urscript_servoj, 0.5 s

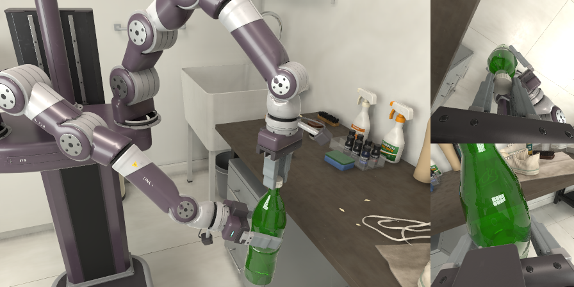R joints -56 80 32 18 -45 -27 35, 404 446 828, 23 91 -34, 97 -24 0, 82. L joints 36 29 10 94 0 46 166, 405 443 976, 1 0 -100, 38 -92 0, 30. Torso joints 696. Camera 922 102 1368, -83 31 -45, 34 94 3
servoj([-0.9742, 1.3991, 0.5626, 0.3166, -0.7870, -0.4745, 0.6099]) # right
rq_move(32) # right
servoj([0.6325, 0.5007, 0.1773, 1.6449, 0.0000, 0.8096, 2.9013]) # left
rq_move(174) # left
set_torso([0.696])

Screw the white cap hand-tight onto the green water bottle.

servoj([-0.9740, 1.3934, 0.5690, 0.3166, -0.7843, -0.4764, 0.6073]) # right
rq_move(57) # right
servoj([0.6301, 0.5039, 0.1850, 1.6500, -0.0005, 0.7932, 2.9037]) # left
rq_move(255) # left
